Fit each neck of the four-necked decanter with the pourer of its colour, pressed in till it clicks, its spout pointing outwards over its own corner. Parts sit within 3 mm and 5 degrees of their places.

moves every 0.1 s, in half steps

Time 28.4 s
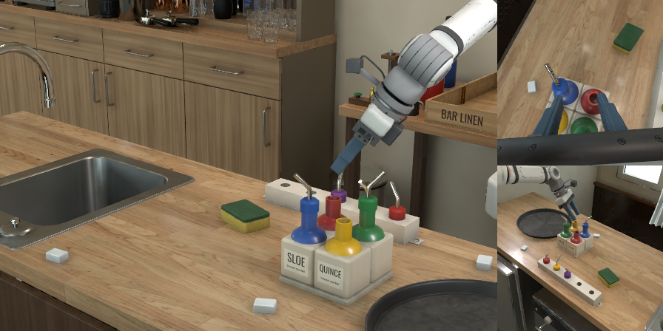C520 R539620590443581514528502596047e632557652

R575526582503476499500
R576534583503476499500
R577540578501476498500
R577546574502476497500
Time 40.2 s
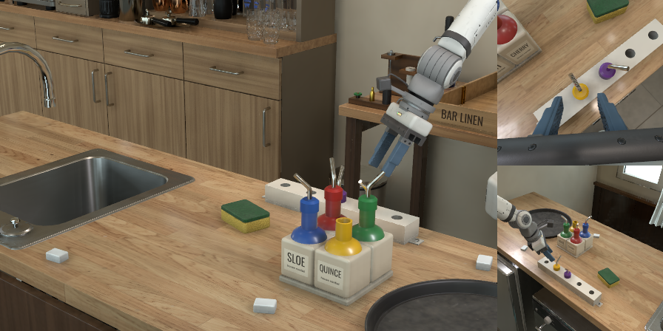C520 R563642641450586486473500596047e654535689

R483550497
R479562497
R480562495
R482554494
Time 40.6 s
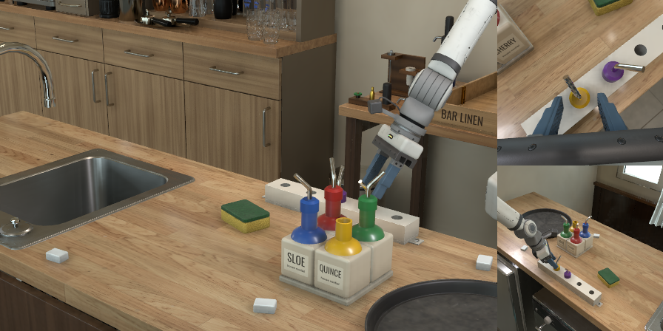C520 R559654640451586486473500596047e645538684

R486542496
R489530498
R494518499
hold
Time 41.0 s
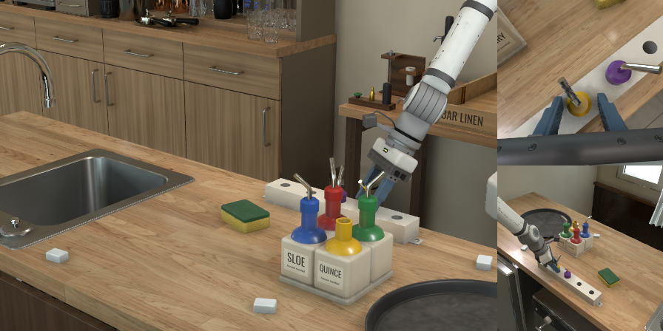C520 R557660640450586486473500596047e639541681

hold
R500498500
R500500500500500500460
R500500500500500500460
R500500500500500500460
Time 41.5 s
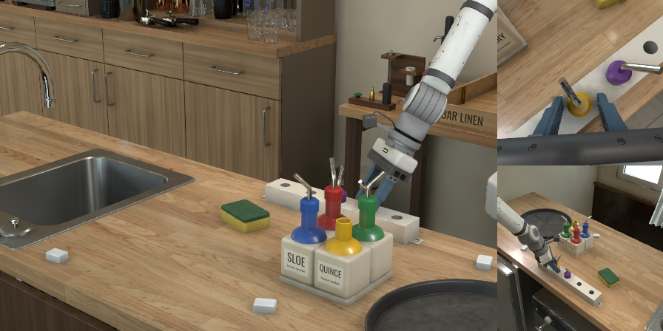C520 R557660639450586486473500596043e639541681

R500500500500500500460
R500500500500500500466
hold
hold
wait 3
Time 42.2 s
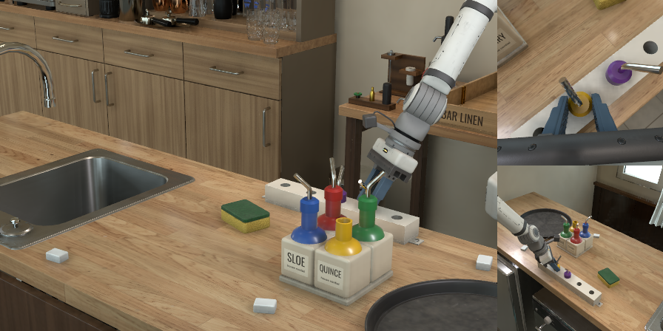C520 R557660639450586486473500596031e639541681

R500488500
R500476500
R500464500
R498460499
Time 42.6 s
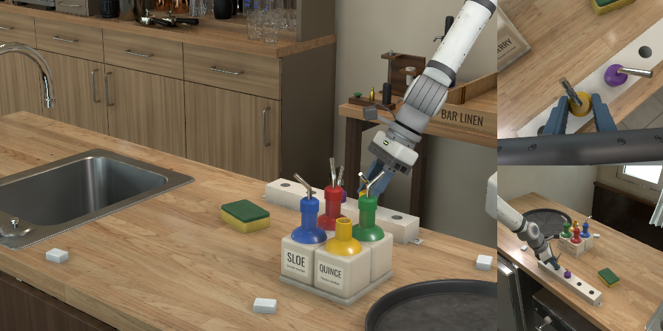C520 R557655639450586486473500596031e641540682

R498460492499496506500
R498462485495490513500
R498466473491482518500
R495468462491478518500
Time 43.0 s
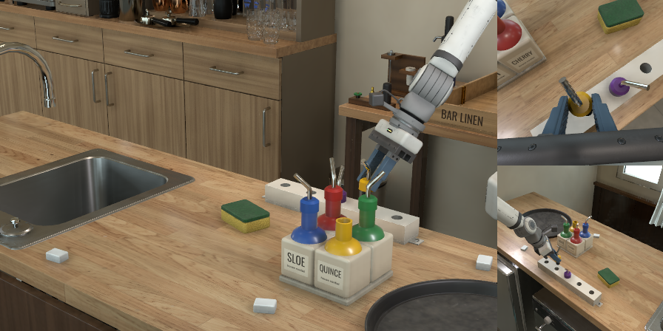C520 R556647636444580479465501594031e646537685

R495472453491474515500
R496472449490472513500
R492470447489472510500
R492468447490472508500
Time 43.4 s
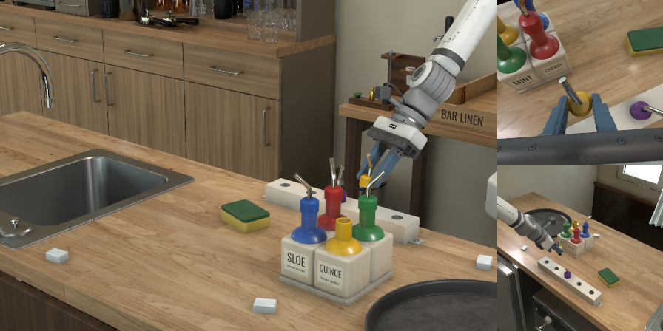C520 R555642625443574463448502585031e647537685

R492470451494476506500
R493472461496480502500
R494474466498482499500
R491468460499480497500
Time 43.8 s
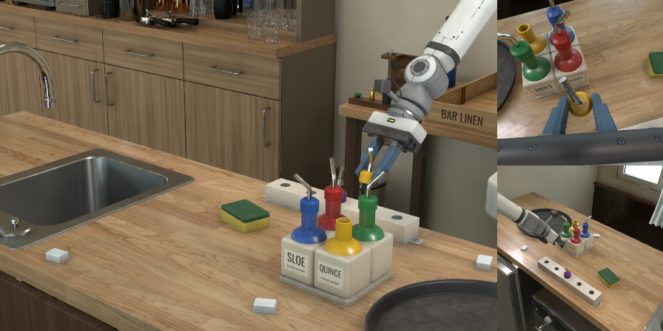C520 R554636617448571453436503577031e646537684

R487458443501474498500
R483446427501470498500
R479438418505468496500
R471436413510468494500
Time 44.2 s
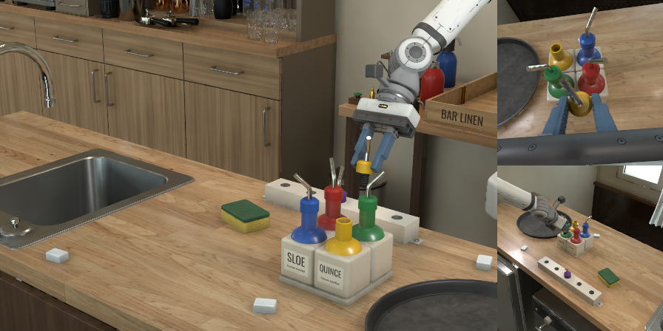C520 R551627604458573446423503564031e643539681

R460446411515470495500
R454464412517474494500
R460486418518478492500
R476502427518480492500
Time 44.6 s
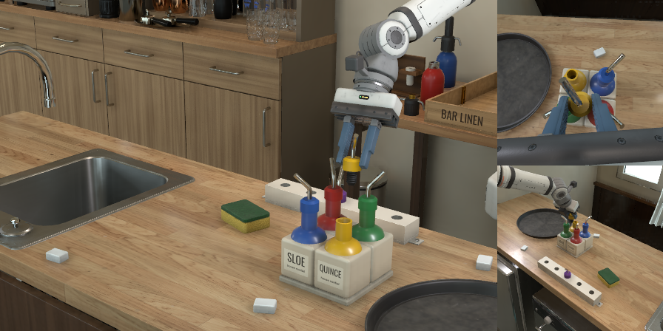C520 R542620585473582450412500548031e631547671

R493512442515486495500
R505512461509490496500
R506506482
R502502497
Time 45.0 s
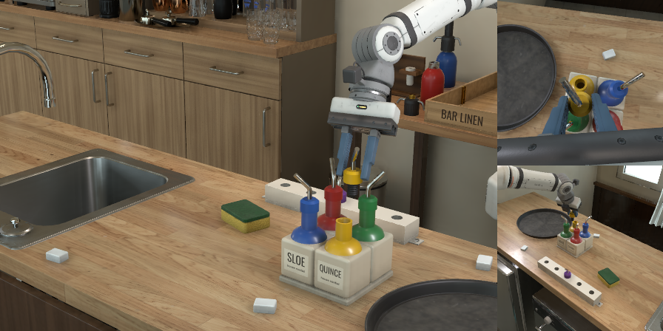C520 R542622579478586453409500542031e626554663

hold
hold
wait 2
R494498490
R488500477
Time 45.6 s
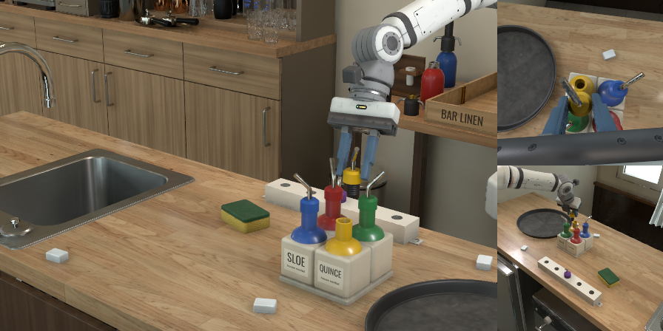C520 R542621578478585453409500542031e626554663

R484506465
R483512462
R486514468
R490520478
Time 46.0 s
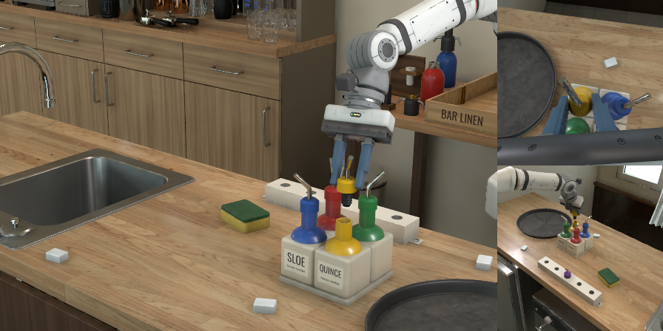C520 R539623571478586453409500542031e622560658

R493524489
R496526495
R500528500
R502530501
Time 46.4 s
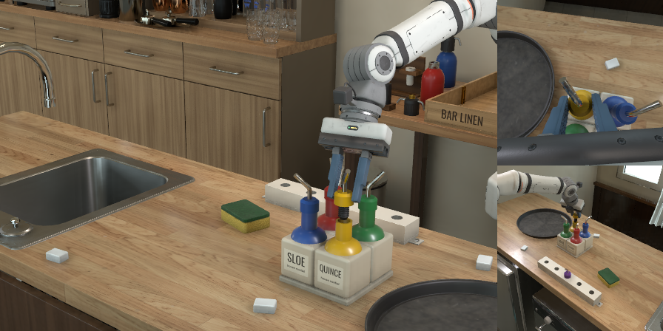C520 R538629569478586453409500542031e620562656

R502530501
R500530500
R500528500
R500522500
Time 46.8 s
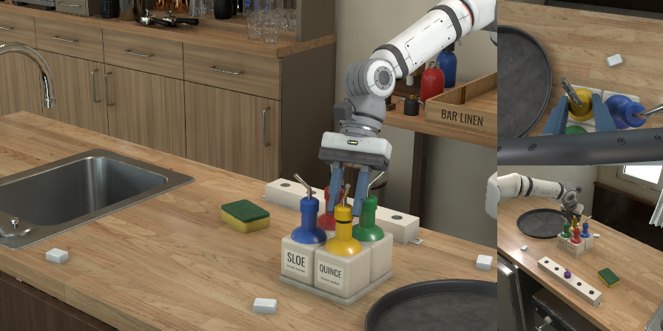C520 R538635569478585453409500542031e619563656

R500512500
hold
hold
R499516502
R499524502
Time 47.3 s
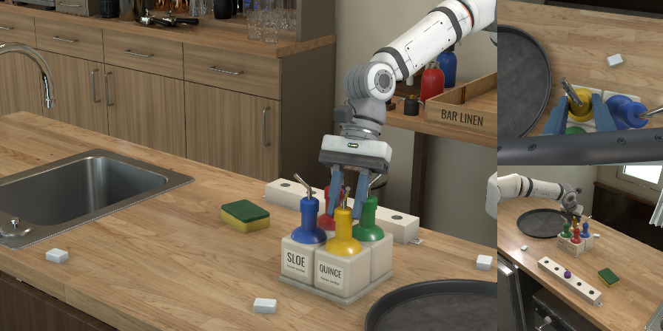C520 R538636569478585452409500542031e619563655

R499530502
R500536500
R499538502
hold
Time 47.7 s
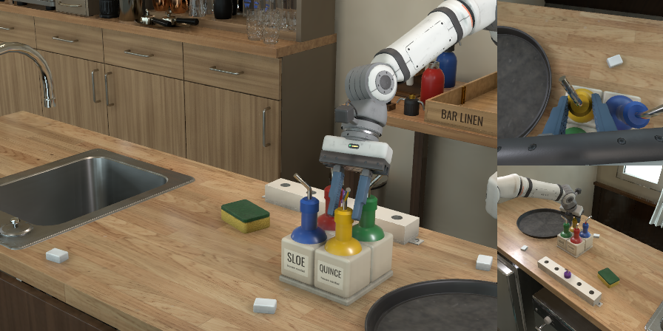C520 R538636569477584451409499542031e619563655

R499528502
R499516502507498497500
R499506502
R499496502
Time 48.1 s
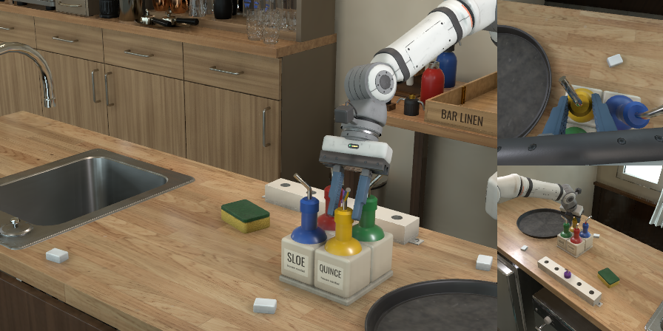C520 R538636569477585452409499542031e619563656

R499494502
hold
hold
R499494502500500500516
hold
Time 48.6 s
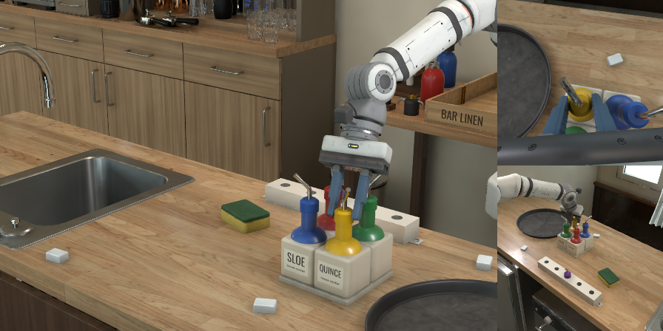C520 R538636569477585453409499542033e619563655

hold
hold
hold
hold
R502490504
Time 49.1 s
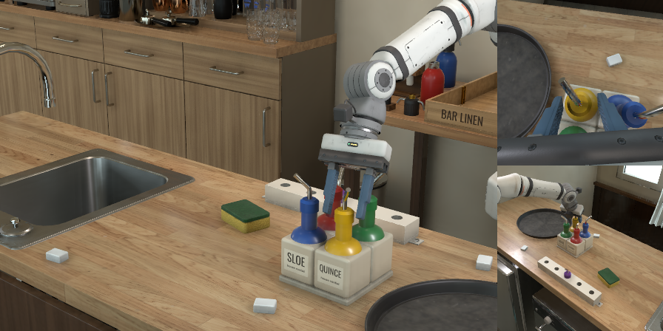C520 R538635569478585453409499542047e619563656

R505474508
R506456513
R508446518
R514440527
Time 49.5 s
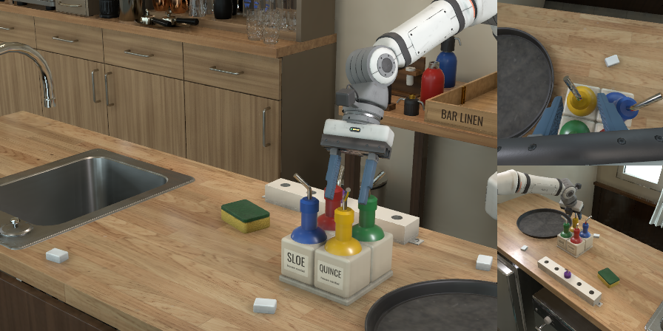C520 R539628572478585453409499542047e622560658

R525436536
R541436548
R554438558
R564444564
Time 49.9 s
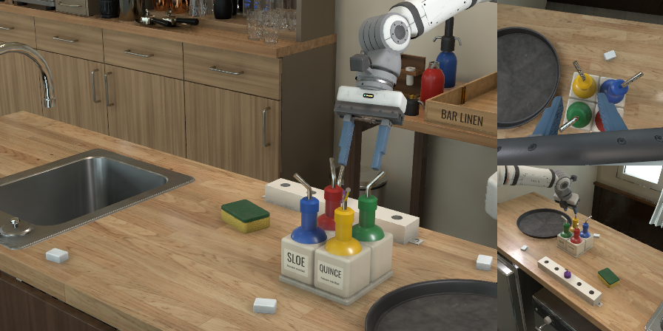C520 R546615581477585453409499542047e630550666

R570450567
R571456568
R573458569
R570462567501498498500
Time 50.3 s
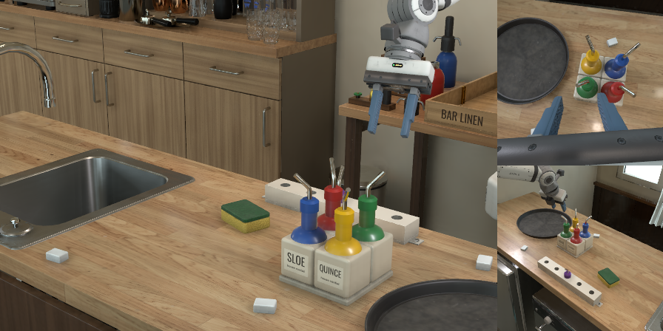C520 R560606594477585453409499542047e645539679

R564466561
R550474549
R539480537
R525486524
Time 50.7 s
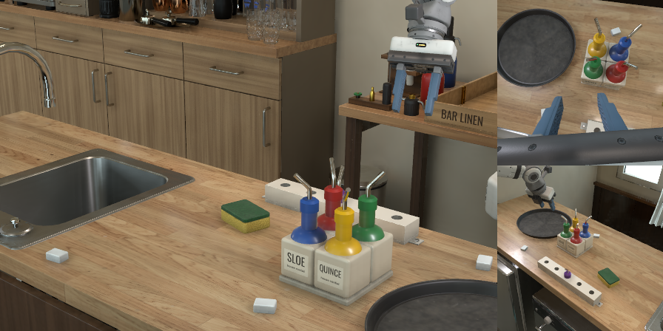C520 R571600605478585453409500542047e656534689

hold
hold
hold
hold
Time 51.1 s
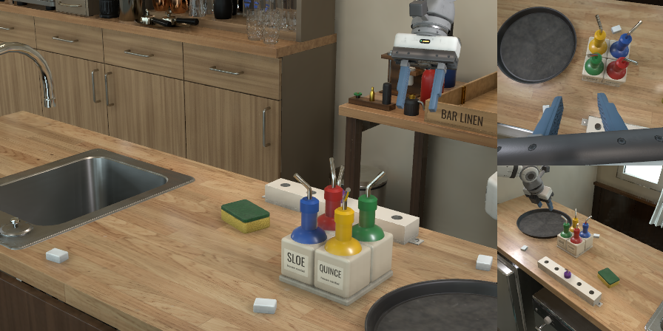C520 R573600606478586453409500541047e658534690

hold
hold
hold
hold
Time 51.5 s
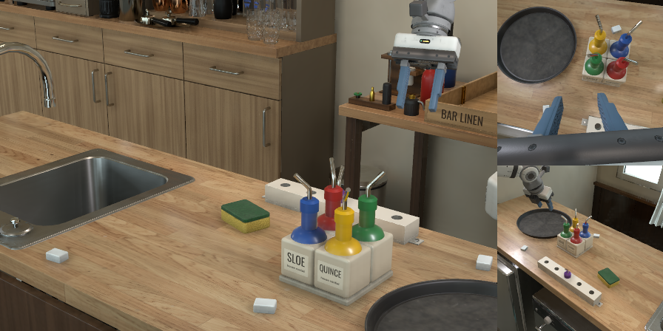C520 R573600606478586453409500541047e658534690

hold
hold
hold
hold
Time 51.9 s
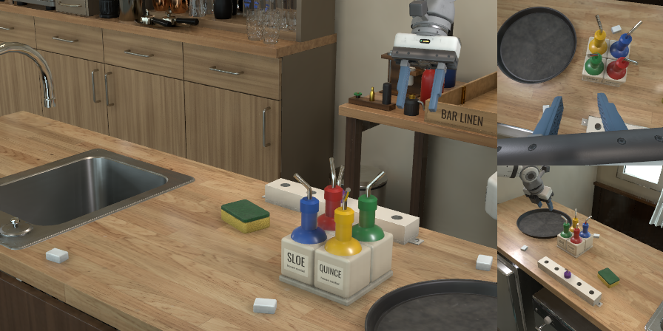C520 R573600606478586453409500541047e658534690

done
